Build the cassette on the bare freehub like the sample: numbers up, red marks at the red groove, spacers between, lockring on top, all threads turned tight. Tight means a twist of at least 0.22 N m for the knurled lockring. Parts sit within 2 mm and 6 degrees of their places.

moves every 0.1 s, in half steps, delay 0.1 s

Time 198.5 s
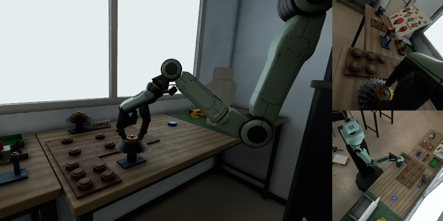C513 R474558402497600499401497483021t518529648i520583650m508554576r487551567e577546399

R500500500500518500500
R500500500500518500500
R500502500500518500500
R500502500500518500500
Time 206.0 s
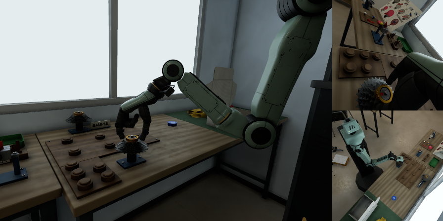C513 R474558401497600500400497497029t519523649i520590650m507553589r487548580e578546398

Rt500506500i501489500
Rt501505498i501494498m500500499r500500499
Rt502513496i502487496m501500496r500500496
Rt502520494i503481494
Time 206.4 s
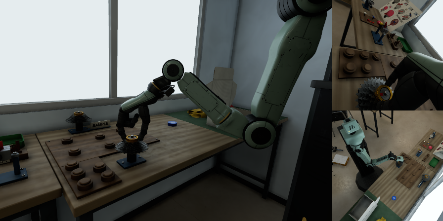C513 R474558401497600500400497497023t519527649i520585651m508553589r487548580e578546398

R500498500500506500500t501519495m500500496r500500496
R500498500500514500500t501520495i502480495m500500496r500500497
R500498500500518500500m500500496r500500497
R500498500500518500500m500500496r500500497
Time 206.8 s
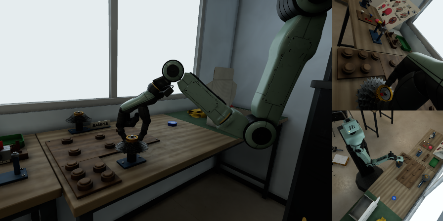C513 R474558402497600500400497502021t519528648i520584650m508553584r487548575e579546397

R500498500500518500500t504520496m500500496r500501497
R502498501500520500500
R500498500500518500500i503482496m500500497r500501497
R500500500500518500500
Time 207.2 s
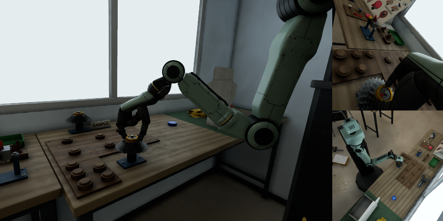C513 R474558401497600500401497516021t517528648i520583649m508553579r487549571e579546397

R500500500501518498500m500501497r500501498
R501500498501518498500
R500500500500520500500t507519495r500502499
R502500501500520500500
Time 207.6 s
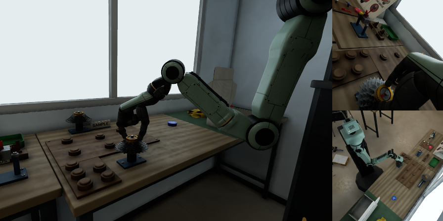C513 R474558401498600501404497529021t516528648i521583650m508554576r487550568e579546396

R502500501500518500500t509520495i501482495
R500500500500518500500
R500500500501520498500
R500500500501520498500
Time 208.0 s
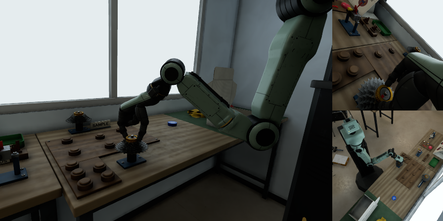C513 R474558401497600501409497542021t516529648i521583650m508554575r487552568e578546395

R501500498500520500500t510519496
R502500501500520500500
R502500501500520500500
R501500498500520500500
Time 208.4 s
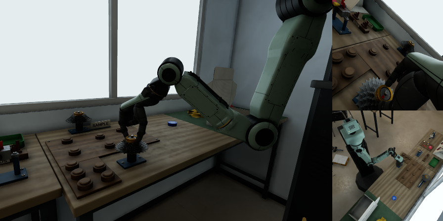C513 R474558402498600501416497554021t517528648i520583650m508554575r487552568e576546394

R501500498503520499500
R500502500503520499500t510520495
R500500500500520500500
R502500501500522500500
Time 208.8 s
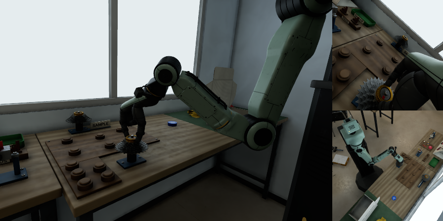C513 R474558401498600502424497565021t516528648i521583650m508554575r487552568e574545393

R500502500500522500500
R501500498500520500500t512520495
R497500497500518500500
R495500496500518500500
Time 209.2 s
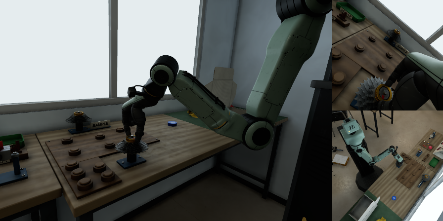C513 R475558402498600502435497576021t518529648i520583650m508554575r487552568e572544392

R495500496500520500500
R495500496500518500500
R495500496500510500500
R495500496500504500500
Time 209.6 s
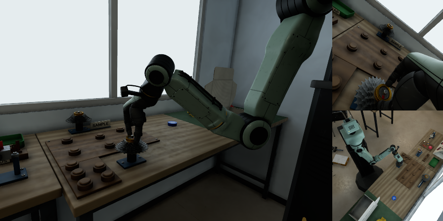C513 R475558402499600502445497584021t518529648i520583650m508554575r487552568e569544391

hold
hold
R498500499
hold
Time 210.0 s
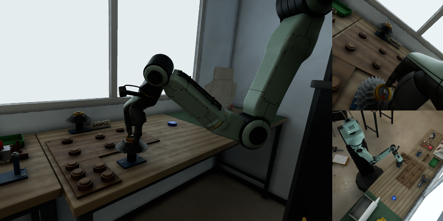C513 R475558402499600502447498585021t519529648i520583650m508554575r487552568e568544391

hold
hold
Rt504511498i501489498
Rt500502500i500498500
